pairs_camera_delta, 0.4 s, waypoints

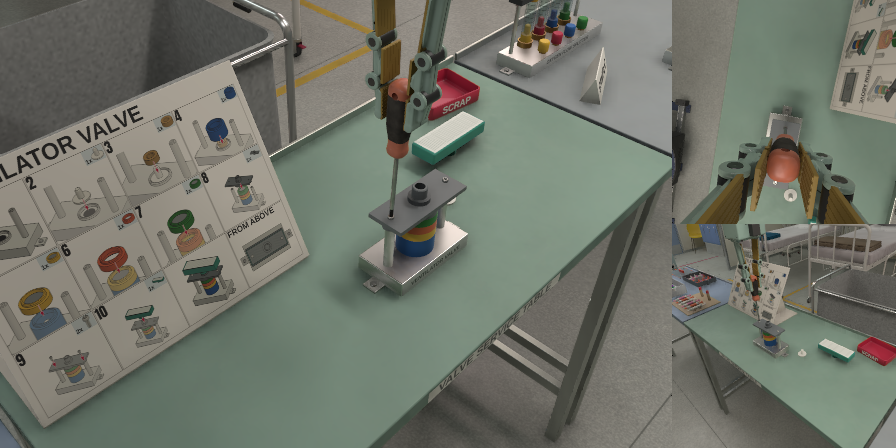R 77 -143 847, 0 76 65, -74 -44 51, 31. Camera 736, 0 -75 -66

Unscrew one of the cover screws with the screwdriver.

position x=-2 y=-1 z=+4 rotation rx=+0.1 ry=-30.1 rz=-26.0 grip=-31
